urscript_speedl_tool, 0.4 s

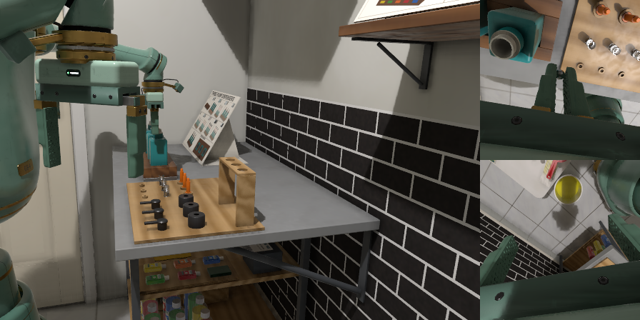R -178 118 460, -1 100 0, -96 0 29, 110. L -265 203 1212, 2 100 -1, 31 -1 -95, 10. Base. Camera 375, 1 23 97, 100 -3 0

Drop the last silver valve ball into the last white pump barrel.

speedl(in_tool([0.000, 0.000, 0.000, 0.00, 0.00, 0.00]), a=5) # right
rq_move(0) # right
speedl(in_tool([0.042, -0.144, -0.049, 0.00, 0.00, 0.00]), a=5) # left
rq_move(254) # left
set_base([0.000, 0.000, 0.000])
